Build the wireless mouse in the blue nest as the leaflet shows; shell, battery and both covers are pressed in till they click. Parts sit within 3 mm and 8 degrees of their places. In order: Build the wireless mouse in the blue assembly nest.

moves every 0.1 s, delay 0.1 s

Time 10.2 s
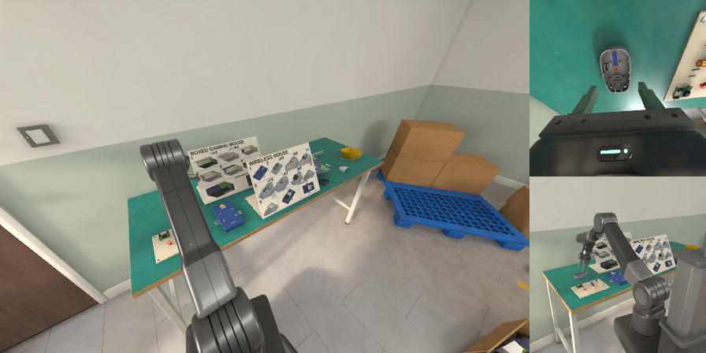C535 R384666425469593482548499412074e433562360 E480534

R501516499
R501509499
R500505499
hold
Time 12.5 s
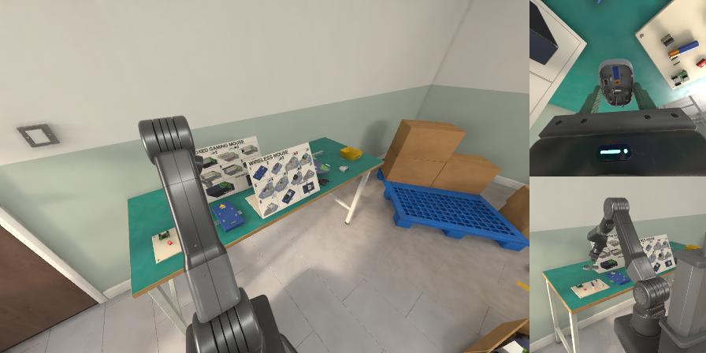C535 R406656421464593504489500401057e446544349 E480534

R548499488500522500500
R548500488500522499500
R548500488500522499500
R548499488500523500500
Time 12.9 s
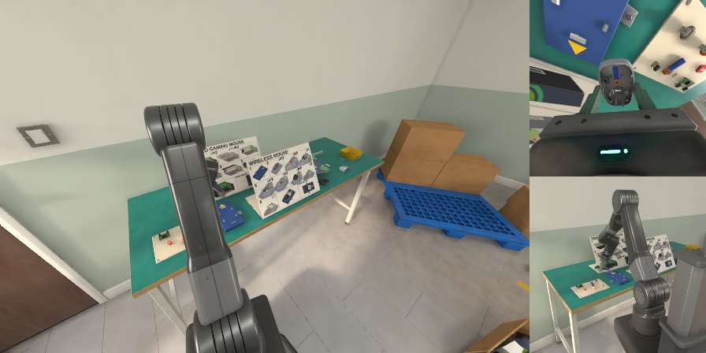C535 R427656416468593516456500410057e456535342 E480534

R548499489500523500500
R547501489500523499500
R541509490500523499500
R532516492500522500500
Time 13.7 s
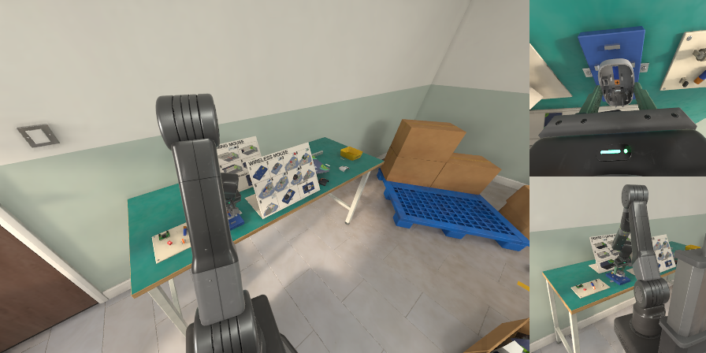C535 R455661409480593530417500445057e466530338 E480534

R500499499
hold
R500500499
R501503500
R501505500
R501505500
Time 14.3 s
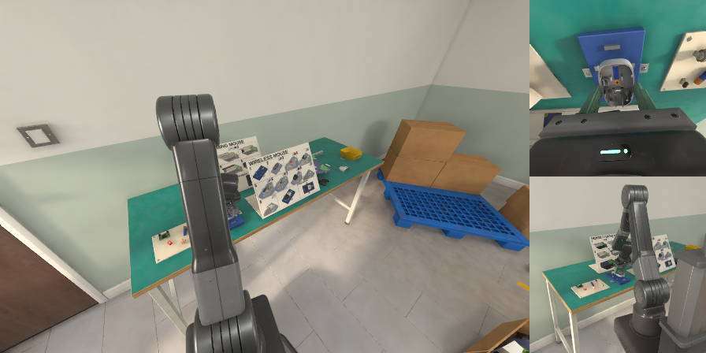C535 R455661409480593530417500444057e466530338 E480534

R501505499
R501505499
R501504499500501499500
R501504500
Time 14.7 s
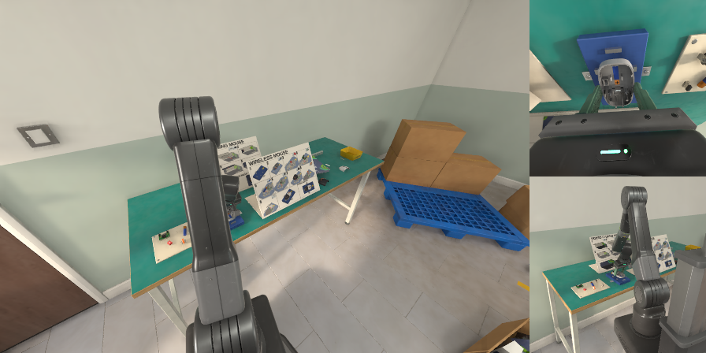C535 R455664409480593530417500444057e465532340 E480534

R500505500500500500500
R500505499
R500505499
R500505499
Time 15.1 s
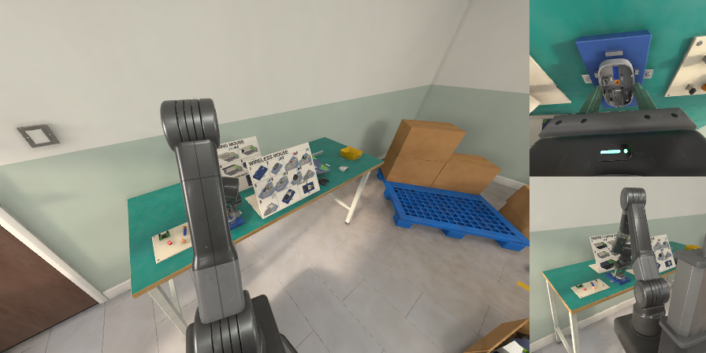C535 R455666410480593530417500445057e465533342 E480534

R500504499
R501502499
R501502499
hold
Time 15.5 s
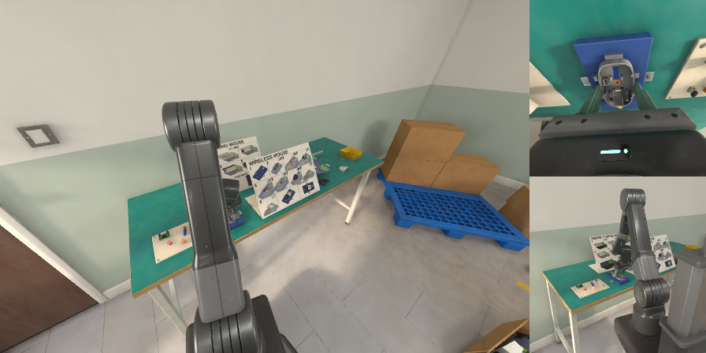C535 R455668410480593530417500445057e464534344 E480534

hold
R500505499
R500507499
R500508499
hold
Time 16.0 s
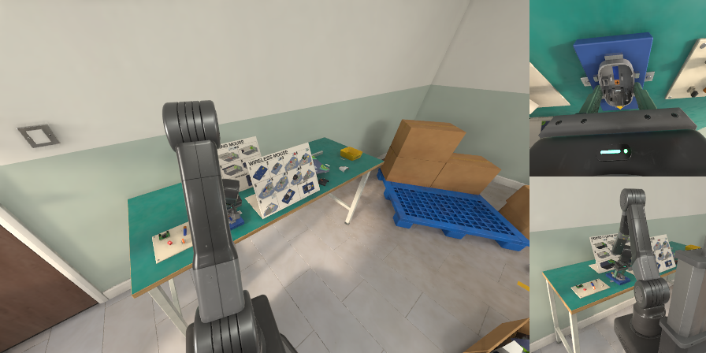C535 R455668410480593531417500445057e464534344 E480534

hold
R501503499
R501499499
R501498499
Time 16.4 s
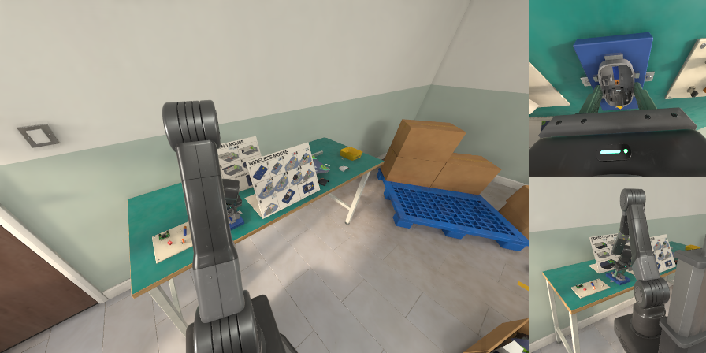C535 R455668410480593531417500445057e465534344 E480534

hold
hold
R501498499500500500514
R501498499500500500509
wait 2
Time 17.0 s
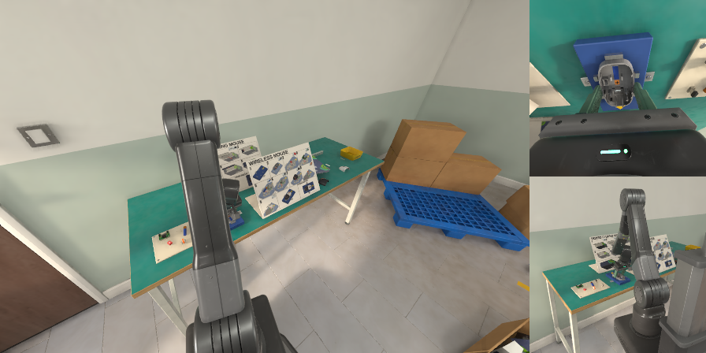C535 R455668410480593530417500445057e465534343 E480534

hold
hold
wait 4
R499499499
hold
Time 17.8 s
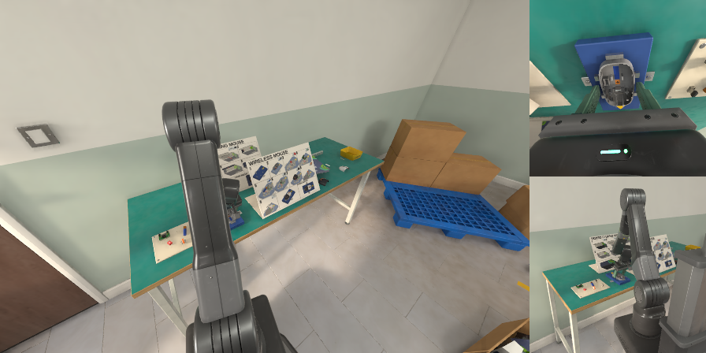C535 R456668410480593530417500445066e465534343 E480534

hold
hold
R500486499
R498473498499497499462
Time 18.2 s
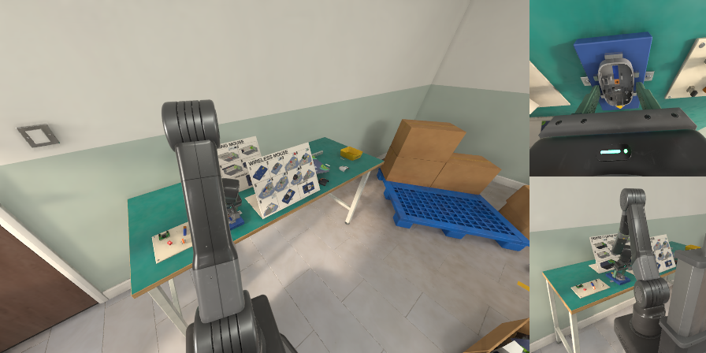C535 R455667409480593530417500445066e464534343 E480534

R489473490496485496500
R478480482492472493500
R468489476491466490500
R462497471492464489500
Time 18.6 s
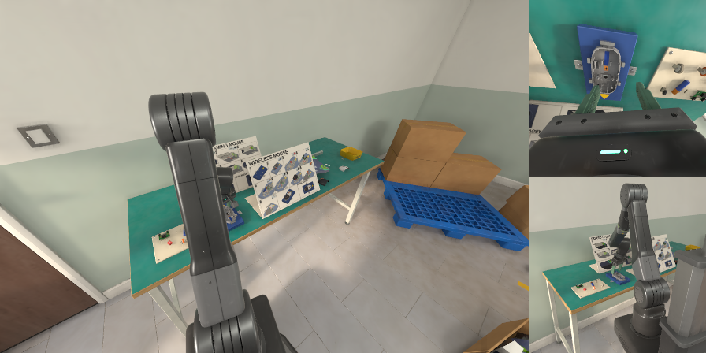C535 R448657405481597517436501423056e464529335 E480534

R460500470494464489500
R460500471495465488500
R461500472497465487500
R461500473499465487500
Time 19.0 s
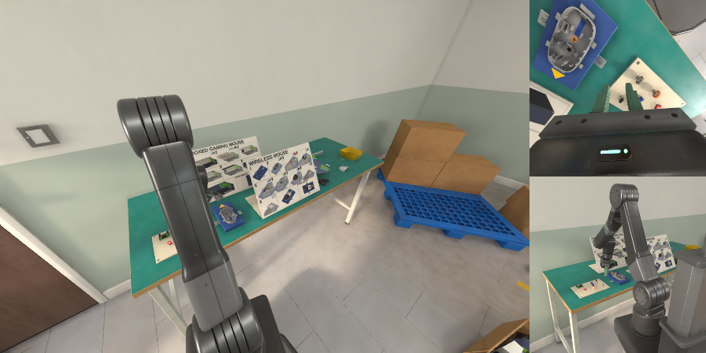C535 R431657392496600501486500401028e453530332 E480534

R461499474501465488500
R461499474503465488500
R461500475505465488500
R462501477506465489500
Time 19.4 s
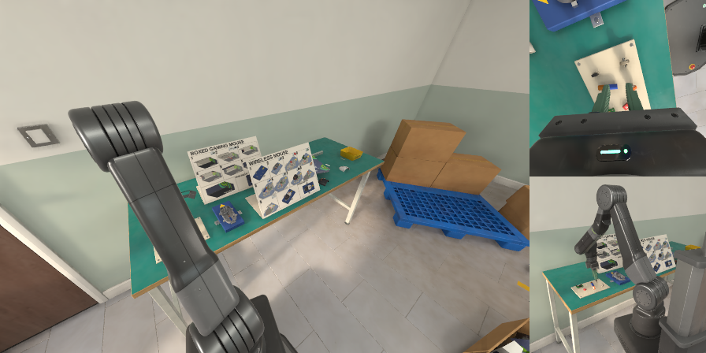C535 R413657381514599507540500408028e440531325 E480534

R468508483508465490500
R476515488508468492500
R487512493505480495500
hold
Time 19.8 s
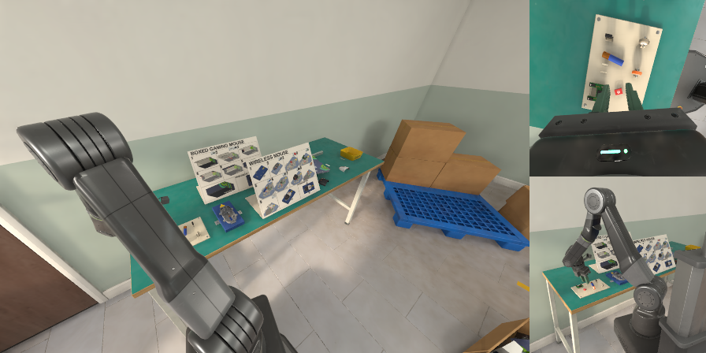C535 R400661374521594526579499439028e429534318 E480534

hold
hold
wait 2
R502499500
R503499500
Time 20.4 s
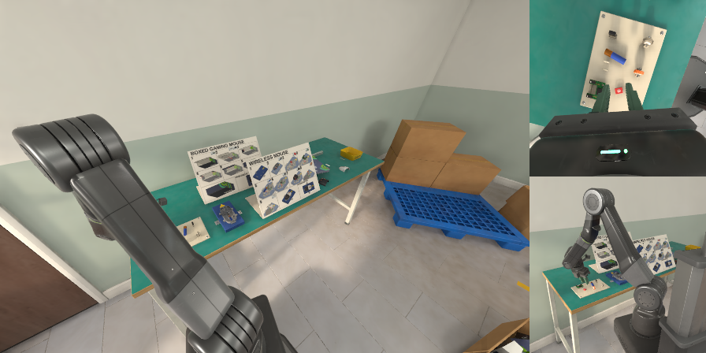C535 R399661374521594527580500441028e428535317 E480534

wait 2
R501499500
hold
R501505500500497500500
R500516500500491501500
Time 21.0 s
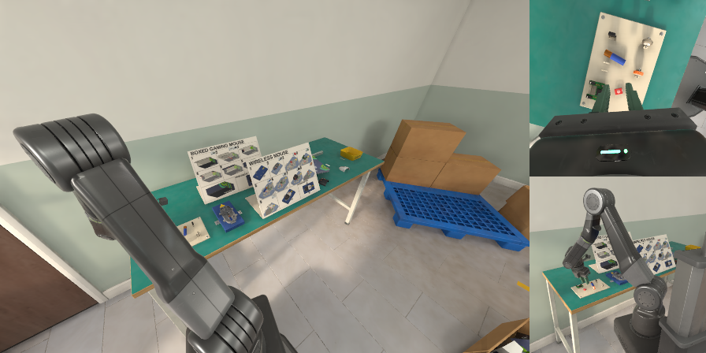C535 R400661374521594527580500441028e428535317 E480534

R500521500500491501500
R501518500
R501512500500499500500
R501507500
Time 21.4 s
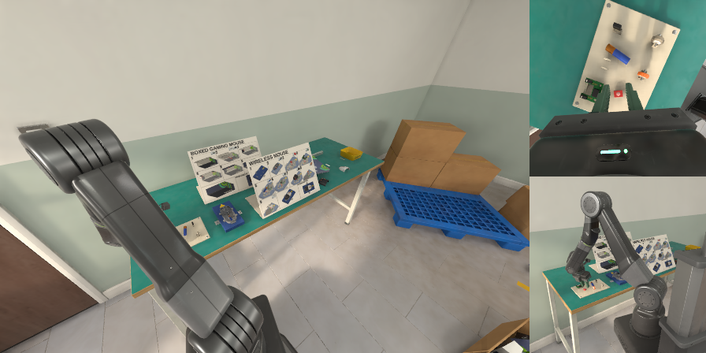C535 R400669374518594529586500449028e424538320 E480534

R501503500
hold
hold
R501499499500500500486
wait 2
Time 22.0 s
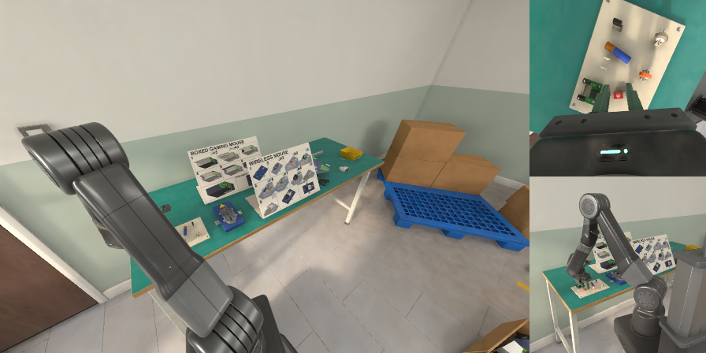C535 R400671374518594529586500449028e423539321 E480534

hold
hold
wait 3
R501494500
R502485500500498500500
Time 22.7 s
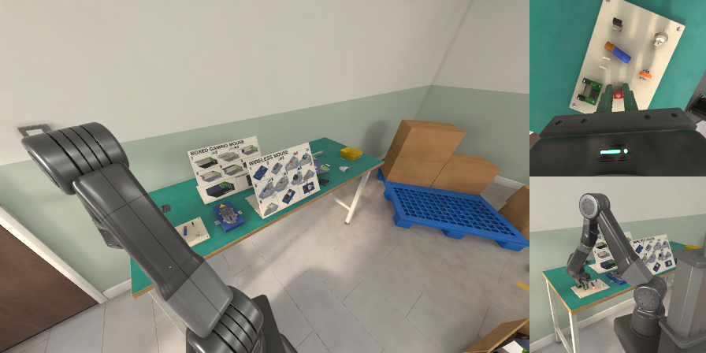C535 R400671374518594529586500449017e423539321 E480534

R505470503500490500500
R511459508500482500500
R524467518500478501500
R535484527500478500500
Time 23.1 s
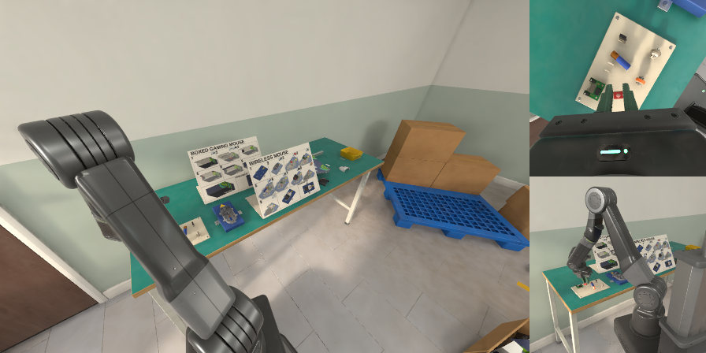C535 R402659376513594531593500463017e432532317 E480534

R540494532501479500500
R542498532501480500500
R542499531500481500500
R541499531500481500500
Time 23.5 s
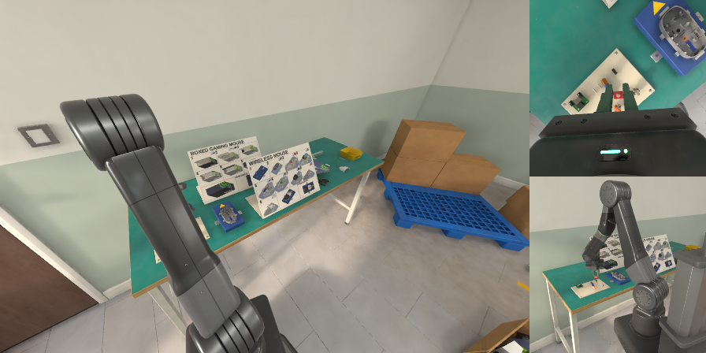C535 R418655389501594534600501495017e445528321 E480534

R542499531501481499500
R542499531501481499500
R542499530500480499500
R540502529500480499500
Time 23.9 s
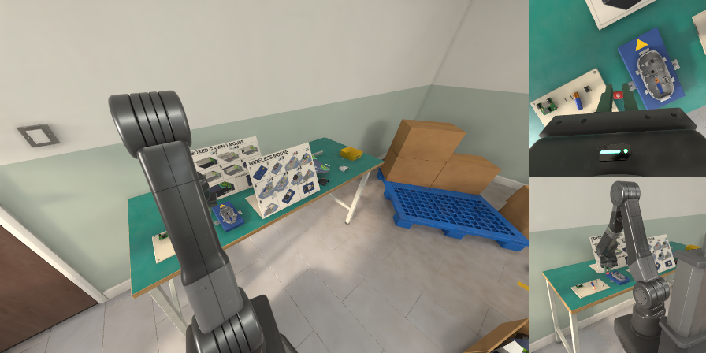C535 R437655403491594533597501524017e456528329 E480534

R533513524500479500500
R524522517501480500500
R512516508501487499500
hold
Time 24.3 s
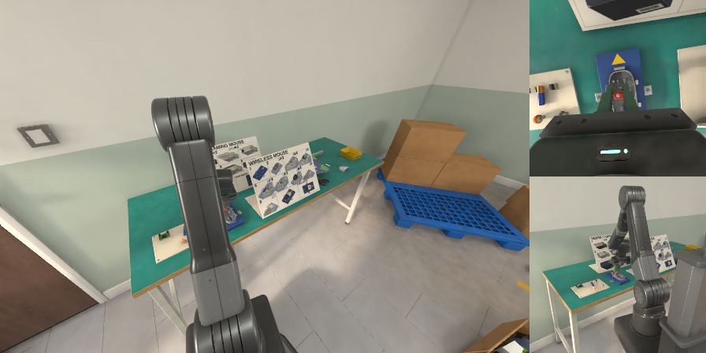C535 R451661414482594529586501552017e463532340 E480534

R500499498
hold
hold
hold
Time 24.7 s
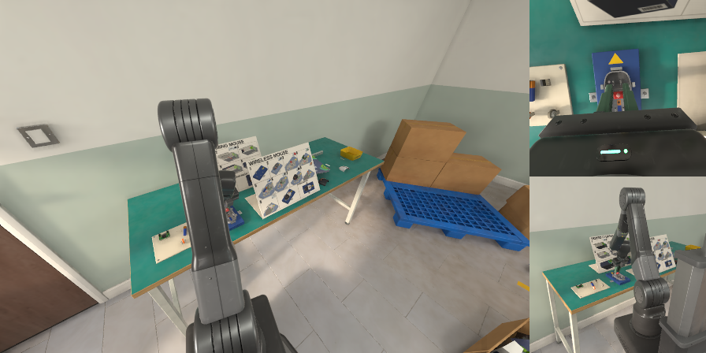C535 R452662415481594529583500555017e464533342 E480534

hold
R499500499
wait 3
R501500499
R500502499
R500504499
